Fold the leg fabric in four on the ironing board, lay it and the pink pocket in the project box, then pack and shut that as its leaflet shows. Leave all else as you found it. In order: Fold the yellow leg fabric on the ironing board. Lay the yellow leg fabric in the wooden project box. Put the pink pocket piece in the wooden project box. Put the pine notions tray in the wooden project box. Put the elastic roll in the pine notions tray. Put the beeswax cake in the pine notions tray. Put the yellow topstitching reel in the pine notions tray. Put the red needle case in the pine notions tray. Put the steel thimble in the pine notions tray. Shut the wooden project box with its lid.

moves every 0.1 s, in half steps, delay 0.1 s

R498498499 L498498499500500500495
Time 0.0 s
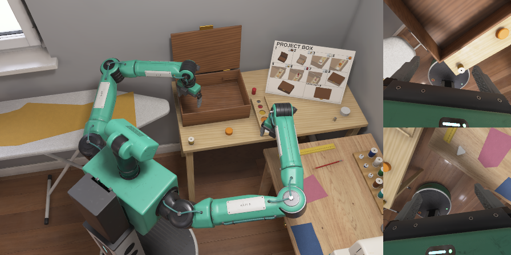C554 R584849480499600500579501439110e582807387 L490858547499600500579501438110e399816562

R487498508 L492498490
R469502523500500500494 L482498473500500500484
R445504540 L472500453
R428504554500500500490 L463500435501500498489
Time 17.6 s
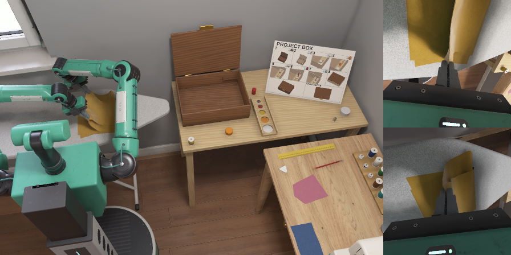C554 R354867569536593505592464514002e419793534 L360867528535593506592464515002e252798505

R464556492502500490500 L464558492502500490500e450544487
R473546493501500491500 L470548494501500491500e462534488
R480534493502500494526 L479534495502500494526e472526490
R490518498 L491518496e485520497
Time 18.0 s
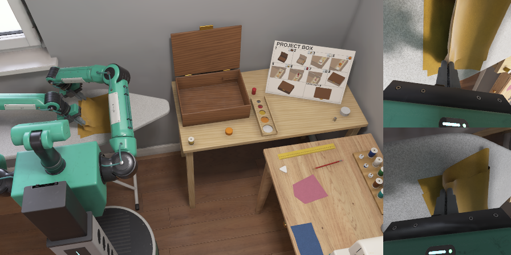C554 R347877568542591506590458513004e409799535 L354877527542591506590458514013e243805502

L498506499e497510500
R503498500
R504498498 L504500498
hold
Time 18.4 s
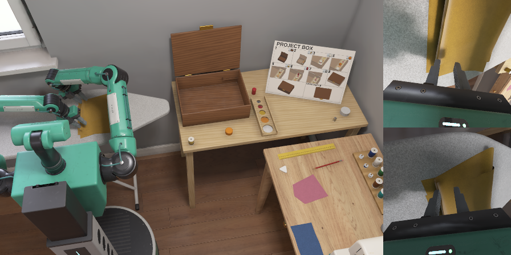C554 R347878568542591506590458513028e408800535 L353878527542591507590458514028e243806502

hold
L501498498
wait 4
R504500498 L504498498
hold
hold
hold
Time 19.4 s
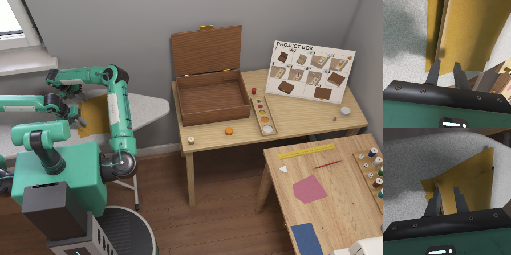C554 R347878568542591506590458513028e408800535 L354878527542591507590458514028e243806502

R492478497 L492480497
R485458494 L483460496
R482442495500498500500e485474487 L483442496
R493440495499498504500 L493440495499500504500
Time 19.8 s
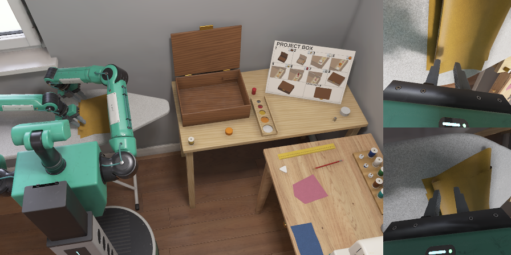C554 R345873568542591506590458513028e407796534 L351873527542591507590458514028e240803499

R525450503498500516500 L524450500496500517500
R560466508496500527504 L559466507495500528504e599444543
R587484515494500533500 L590484512494502533500e637444555
R596500516494500533513 L598500510494500533512
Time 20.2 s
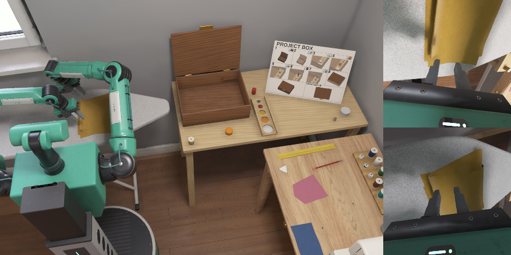C554 R352864569530595505594470515032e425792534 L358864528529596504594471515032e257793505

R593518517495500528500 L596520506496500529500
R588532518496500524510 L590534504497500525510
R582540519497500522500e603538489 L585542504498500520500
R576538517497500518504 L577542505498500516504
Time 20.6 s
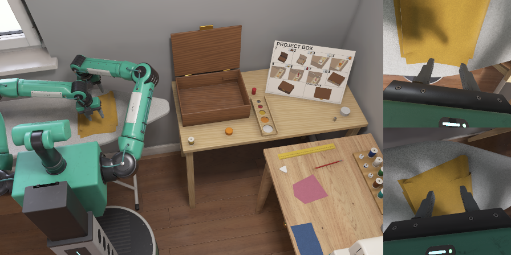C554 R371869573510599502598490516054e451799532 L378869529509600501598491515054e287791514

R560530513498500513500 L560532501499500512500
R539520508499500509500 L539520500499500509500e563512508
R515508503499500504500 L516508499
R501500498 L504502498
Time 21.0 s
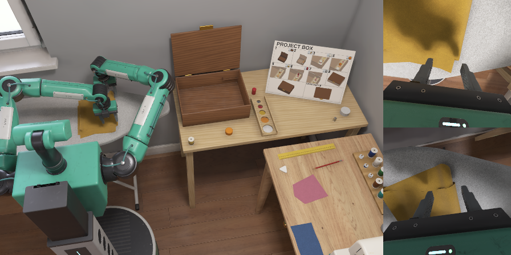C554 R382875576500600500599500516058e461803529 L389875530500600500599500515058e301793515

hold
L498498499
R501498498
hold
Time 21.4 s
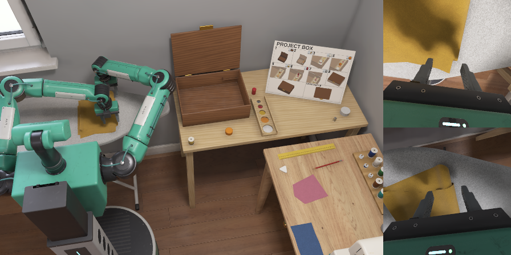C554 R382875576500600500599500516058e462803529 L390876530500600500599500515058e301793515

L497498498
L494498498
hold
hold
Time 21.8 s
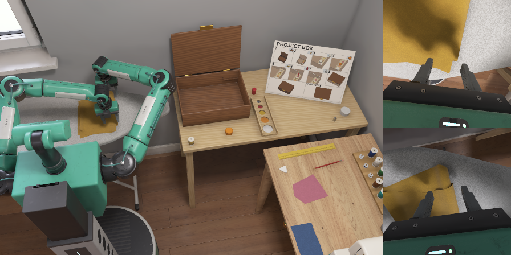C554 R383875576500600500599500516058e462803529 L389876530500600500599500515058e301793515

hold
R498502496 L500500497
R495520497 L504520498
R494540498 L508540499
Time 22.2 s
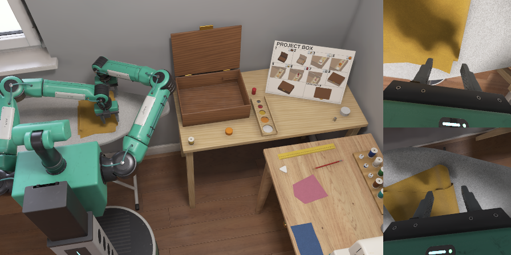C554 R382876576500600500599500516058e461804530 L389877530500600500599500515058e301794516

R494548498500502500500 L511548498
R495544497 L510542500
R496528495 L504526498502500501500
R498510496 L501510496
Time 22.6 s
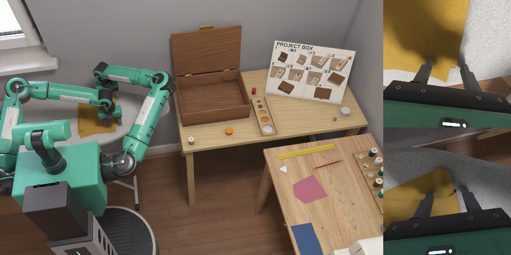C554 R382884576500600500599500515057e461808531 L391885531500600500599500515058e305799517

R500508497
L500504497
hold
hold
R497508498500500500486 L498504496500500497485
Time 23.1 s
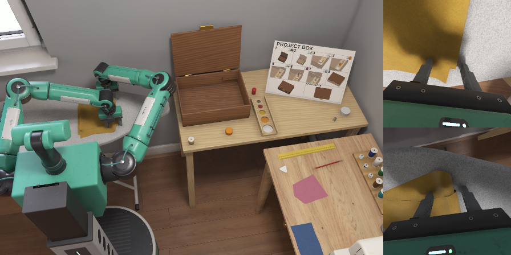C554 R382884576499600500599501515057e461808531 L392886530499600501599501515058e305799517

R491506496 L492502497
R488504496500500497483 L486502495498500499472
R483504496 L483504496
R483504496500500497490 L482502495500500497490
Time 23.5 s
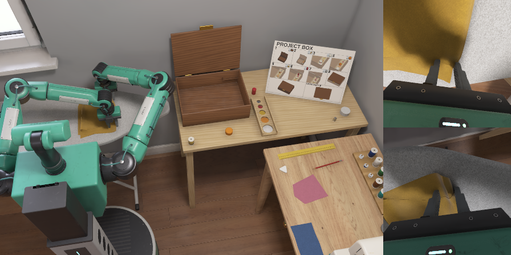C554 R379884576499600500599501515029e459809532 L390886530499600500599501515029e303798517

R480504493501500498490 L479502495501500498490
R479504495501500498490 L479504495500500500490
R479502495500500500491 L477504494499500502491
R481502496500500500494 L479504495498500499494
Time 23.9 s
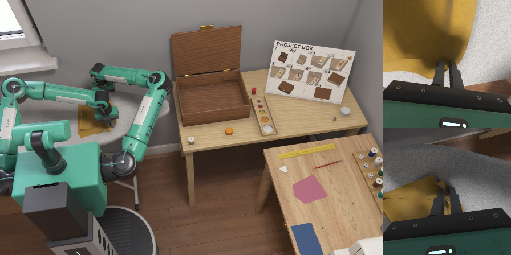C554 R376884575500600500599500515011e456808533 L386885529500600501599500515011e300798517

R485504497500500500494 L486504495498500499495
L491504496499500502495
hold
hold
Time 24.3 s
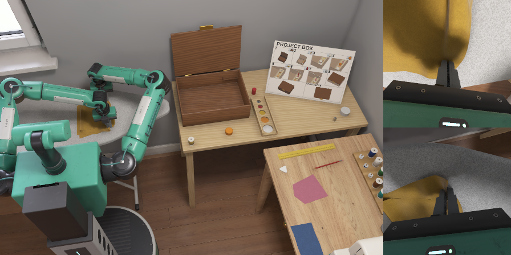C554 R375884575500600500599500515004e455808534 L385885529500600501599500515002e298798517

R497502498502500501490
hold
hold
R496500499 L495500497
R494484498500496500500 L493482495500496500500
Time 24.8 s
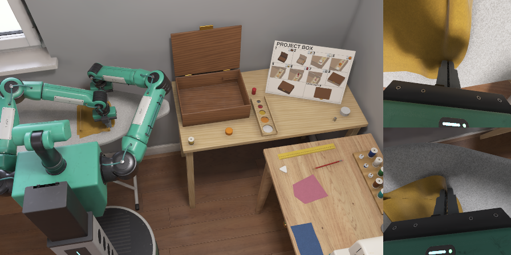C554 R375884574500600500599500515003e455808533 L385885529500600501599500515002e298798517

R491464499500492500500 L491460496498492499500
R488444496502490501500 L489440495498490499500
R485434494502490501500 L485430494500490500500
R479422495 L479420492
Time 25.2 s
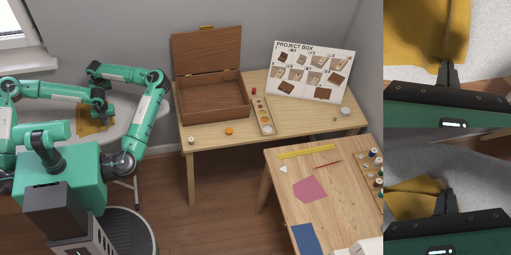C554 R373877574500600500598500520003e455805533 L383877529500600500598500521002e294792515

R472412495e473462496 L471410492e466458476
R466402493e466456493 L464402492e458456473
R463398491e463456494 L456400489e453458469
R459404488500504500500e457460494 L443404487498504499500e441464469
